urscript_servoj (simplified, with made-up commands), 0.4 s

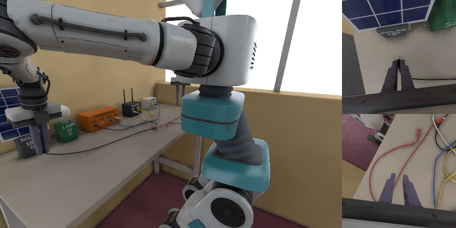R joints 107 82 -112 120 -81 82 -73, 343 -334 104, -7 16 -98, 94 35 0, 21. L joints 102 55 -120 86 -87 61 29, 543 371 53, 17 0 -99, -1 -100 0, 9. Torso joints 298. Base. Camera -93 585 352, 46 -84 -30, -87 -48 2
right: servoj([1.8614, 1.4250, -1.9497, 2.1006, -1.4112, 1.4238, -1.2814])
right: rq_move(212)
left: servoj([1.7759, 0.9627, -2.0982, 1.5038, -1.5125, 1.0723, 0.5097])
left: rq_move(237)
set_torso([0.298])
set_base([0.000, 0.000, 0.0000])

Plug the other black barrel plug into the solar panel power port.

left: servoj([1.7112, 0.8444, -2.0560, 1.2952, -1.4488, 1.0724, 0.4148])
left: rq_move(255)
set_base([0.000, 0.000, 0.0002])
